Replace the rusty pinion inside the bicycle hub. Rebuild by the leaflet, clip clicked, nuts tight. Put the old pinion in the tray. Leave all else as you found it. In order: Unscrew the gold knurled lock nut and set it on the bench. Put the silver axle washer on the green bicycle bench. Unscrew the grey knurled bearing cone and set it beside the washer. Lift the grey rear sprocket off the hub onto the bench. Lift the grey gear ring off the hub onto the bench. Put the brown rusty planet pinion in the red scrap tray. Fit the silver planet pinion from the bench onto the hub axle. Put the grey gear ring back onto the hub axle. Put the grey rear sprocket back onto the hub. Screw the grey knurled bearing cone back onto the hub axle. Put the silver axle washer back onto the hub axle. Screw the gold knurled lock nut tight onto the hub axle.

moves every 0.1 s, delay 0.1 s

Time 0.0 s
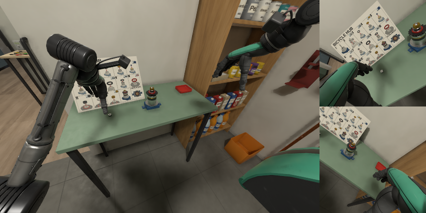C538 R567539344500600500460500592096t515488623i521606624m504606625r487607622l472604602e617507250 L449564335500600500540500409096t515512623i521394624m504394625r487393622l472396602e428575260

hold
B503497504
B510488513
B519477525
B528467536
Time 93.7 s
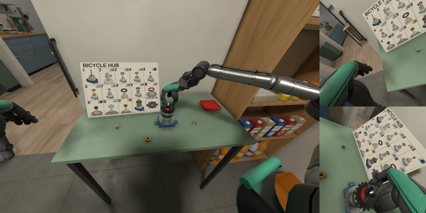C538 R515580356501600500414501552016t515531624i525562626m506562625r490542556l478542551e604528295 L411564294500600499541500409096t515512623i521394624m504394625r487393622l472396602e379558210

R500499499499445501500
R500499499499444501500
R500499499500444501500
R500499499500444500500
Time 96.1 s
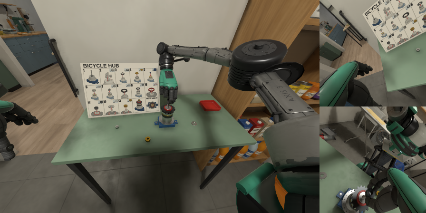C538 R519570355500600500510500400017t516530625i524562626m506561625r490543556l478542551e562517315 L411565294500600500541499409096t515512623i521394624m504394625r487393622l472396602e380558210

R545504480500520500500
R547517479500520501500e562508479
R545527479500521501500e558513476
R540535481499521500500t501518494e552525476
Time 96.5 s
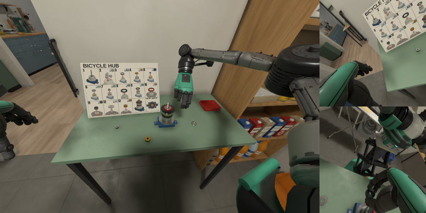C538 R534574348500600501485501401017t516530625i524562626m506561625r490543556l478542551e580517310 L411565294500600499541500409096t515512623i521394624m504394625r487393622l472396602e379558210

R534542484499520500500e542528478
R528548487499520500500e534527479
R520550491500520500500e525526482 Le500501500
R513549494500521500500
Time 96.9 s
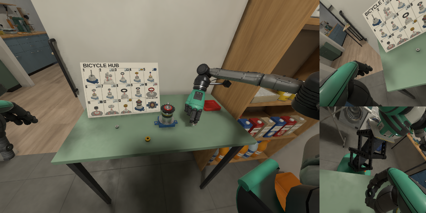C538 R547592342500600500457500410017t516530625i524562626m506561625r490543556l478542551e598527300 L411564294500600500541500409096t515512623i521394624m504394625r487393622l472396602e379558210

R507540497500521500500
R503530499500520500500
R500520500501520501500
R500513499501517501500
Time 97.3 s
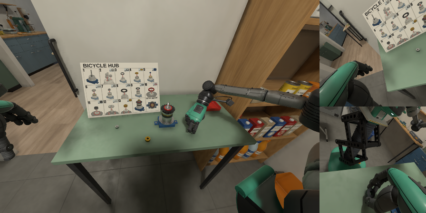C538 R550607341501600499433500426017t516530625i524562626m506561625r490543556l478542551e604535296 L411565294500600499541500409096t515512623i521394624m504394625r487393622l472396602e379558210

R500505500500510500500
R500501500500503500500
hold
hold
R500501500499500501500t501511497i498494498m500496499
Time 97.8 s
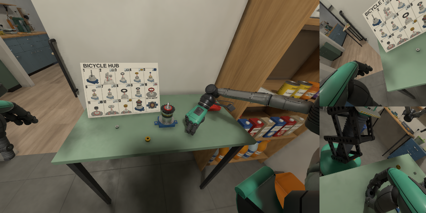C538 R550609341500600500424500435017t515530624i524562626m506561625r490543556l478542551e607536293 L411565294500600500541500409096t515512623i521394624m504394625r487393622l472396602e380558210

R500500500499501501500t500502500i500499500m500499500
Rt500499500i500501500m500501500
Rt500498500i500501500m500501500
R501497500t500498500i500501500m500502500
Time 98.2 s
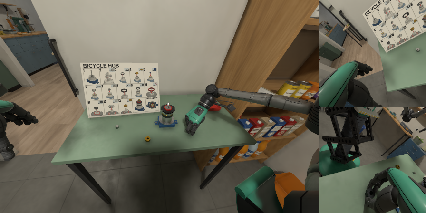C538 R550609341499600499423499436019t516529625i525563626m506563625r490543556l478542551e607536293 L411565294500600500541500409096t515512623i521394624m504394625r487393622l472396602e380558210

R501492500500501500500t500497500i500502500m500502500
R500480500500508501500t500493500i500508500m500507500r500499502l500499502
R498468500500515500500t500489500i499512500m500512500r500497504l501498503
R495457502500519500500t500486500i499515500m500516500r500497504l501497504
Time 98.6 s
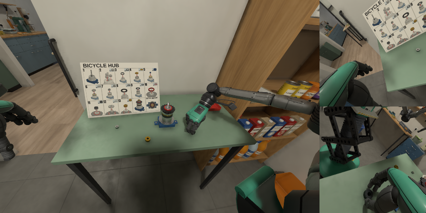C538 R550606340499600499421499439027t515525625i524567626m506566625r490543557l478541552e608536291 L411565294500600499541499409096t515512623i521394624m504394625r487393622l472396602e379558210

R491451503500520500500t500484500i500516500m501517500r500499506l501499504
R486450506500521500500t500483500i500517500m501517500l500500504
R481452509500521500500t500486500i500514499m500514500r500501503
R474457512500520500500r500500502l500500502
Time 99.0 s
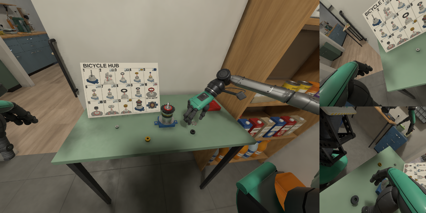C538 R546587342499600500407499463067t515506625i524588626m506588626r490540564l479539557e612536285 L411564294500600500541500409096t515512623i521394624m504394625r487393622l472396602e379558210

R468462514500520500500r500500502
R462469516500520500500
R459476518500521501500
R457486520500521501500
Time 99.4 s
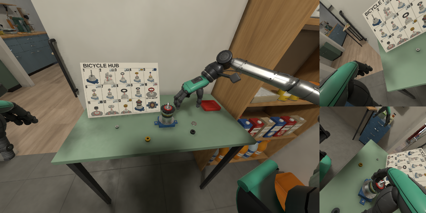C538 R534571348499600500400499491084t515497625i524596625m506596626r490540566l478539559e609533289 L411564294500600499541500409096t515512623i521394624m504394625r487393622l472396602e379558210

R457495519500521500500e481485518
R466506515500520500500e487490513
R479511509501519501500e495495504
R491510504501512501500
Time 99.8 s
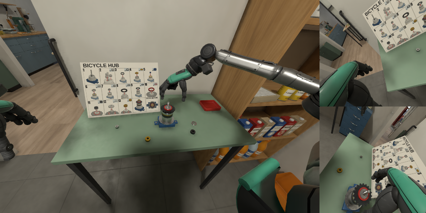C538 R518568355499600500402499520084t515497625i524596625m506596626r490540566l478539559e603527296 L411564294500600499541500409096t515512623i521394624m504394625r487393622l472396602e380558210

hold
R500501500500501500500
hold
hold
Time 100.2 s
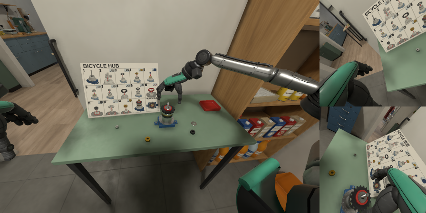C537 R515571357498600500405498530084t515497625i524596625m506596626r490540566l478539559e602527297 L411565294500600500541500409096t515512623i521394624m504394625r487393622l472396602e379558210

R500510499
R500519499
R500527499
R500528500
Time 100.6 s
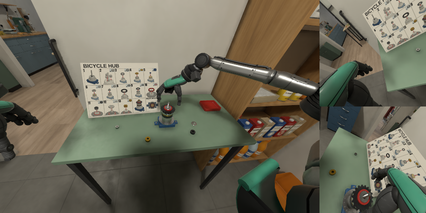C538 R515575357499600500405499531084t515497625i524596625m506596626r490540566l478539559e603528297 L411565294500600500541500409096t515512623i521394624m504394625r487393622l472396602e379558210

R500525500
R500519500
R500510499
R500503499501500500500
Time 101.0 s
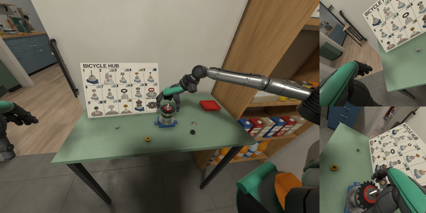C538 R515585357499600500405499531084t515497625i524596625m506596626r490540566l478539559e603530297 L411565294500600499541500409096t515512623i521394624m504394625r487393622l472396602e379558210

hold
hold
Rt500501500i500497500m500498500
Rt500507500i500491500m500492500
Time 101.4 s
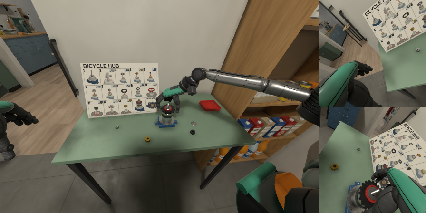C538 R515586356499600501405499531084t515497625i524596625m506596626r490540566l478539559e603531297 L411565294500600500541500409096t515512623i521394624m504394625r487393622l472396602e379558210

Rt500510500i500487500m500488500
Rt500510500i500495500m500490500
Rt500498500m501500500
Rt500503500i500498500m500500499r500500499
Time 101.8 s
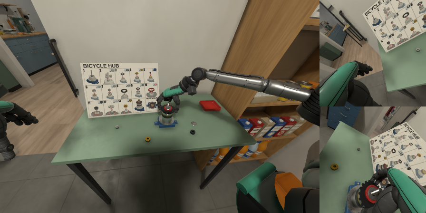C538 R515586356499600501405499531069t516503625i524587625m506587626r490540566l478539559e603531297 L411565294500600499541500409096t515512623i521394624m504394625r487393622l472396602e379558210

Rt500508500i499495500m500497499r500500497l500500498
Rt500510500m500495499l501500497
R500499500t500510500i499494500m500494500r500500497
R500497500r500500497l501501498
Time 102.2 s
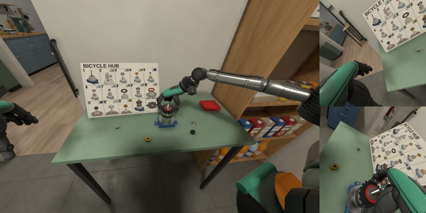C538 R515586356499600501405499531068t515504625i523586625m506587625r490540563l479539557e603531297 L411565294500600499541500409096t515512623i521394624m504394625r487393622l472396602e379558210

R500493500i500494500r500500497l501501498
R500485500r500500497l500500498
R500479500t500510500r500500497l500500498
R500474500
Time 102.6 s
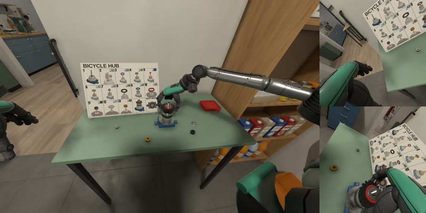C538 R515582356499600501405499531068t515504625i524586625m506587626r490540560l479540554e603530297 L411565294500600499541499409096t515512623i521394624m504394625r487393622l472396602e379558210

R500475500r500501498l500501498
R500484499
hold
Rr499501499l500501499
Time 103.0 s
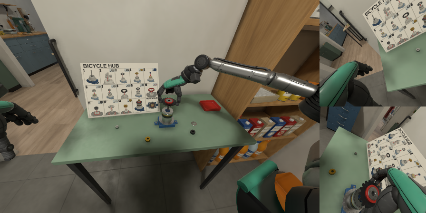C538 R515575356499600501405498531067t515504625i524586625m506587626r491541558l479541552e603529297 L411565294500600500541500409096t515512623i521394624m504394625r487393622l472396602e380558210

R500499500
R500498500
R500492500r500501499
R497486499
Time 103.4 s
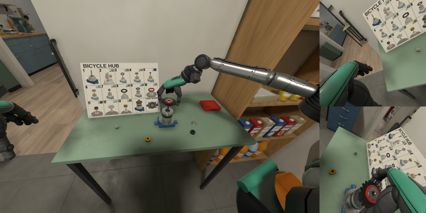C538 R515575356499600501405499531067t515504625i524586625m506587626r490542557l478542551e603529297 L411565294500600499541500409096t515512623i521394624m504394625r487393622l472396602e379558210

R484482496e491489506
R468483492e484485512
R454493489e475483518
R448508488e471486520
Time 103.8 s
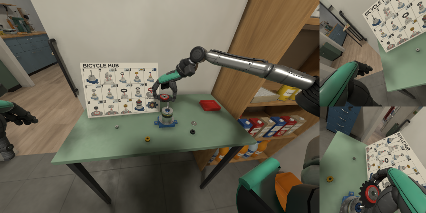C538 R507568355499600501405498531067t515504625i524586625m506587626r490543556l478542551e599525299 L411564294500600499541500409096t515512623i521394624m504394625r487393622l472396602e379558210

R449523488
R455534489
R463543492
R471549494e475507515
